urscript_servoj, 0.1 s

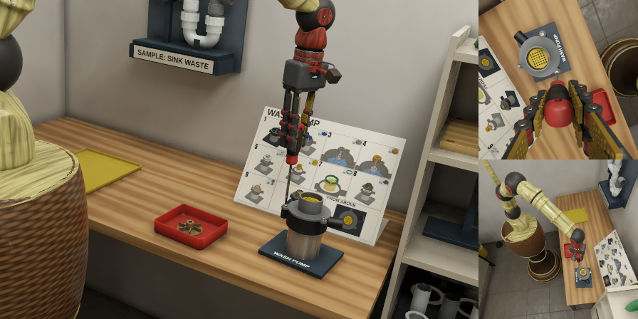R joints 47 19 30 76 0 55 -109, 467 -462 300, 0 1 -100, -88 47 1, 30. Torso joints 309. Base. Camera -635 -738 666, 88 32 -36, 38 -92 11
servoj([0.8167, 0.3385, 0.5246, 1.3217, 0.0051, 0.9597, -1.8969])
rq_move(196)
set_torso([0.309])
set_base([0.000, 0.000, 0.0000])

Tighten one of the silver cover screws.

servoj([0.8174, 0.3391, 0.5233, 1.3231, 0.0004, 0.9600, -2.4177])
rq_move(214)
